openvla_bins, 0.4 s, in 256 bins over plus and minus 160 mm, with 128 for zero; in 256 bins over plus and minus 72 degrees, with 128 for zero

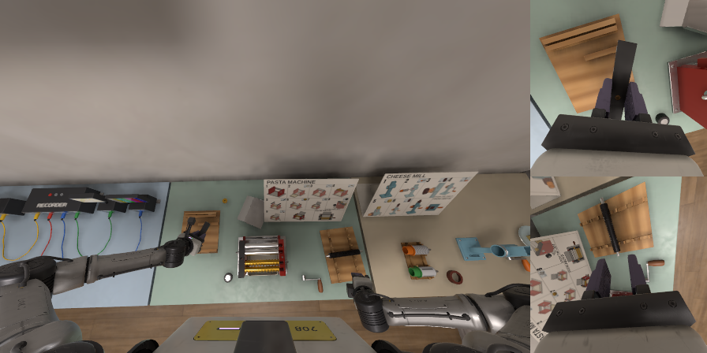R 351 399 672, 28 8 96, 2 100 -9, 30. L -299 274 805, 16 -1 99, 91 38 -15, 23. Base. Head 0 69. Camera 1875, 0 -36 -93

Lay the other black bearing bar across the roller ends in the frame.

128 128 128 128 128 128 82 191 130 94 128 124 119 2 128 128 128 128 128
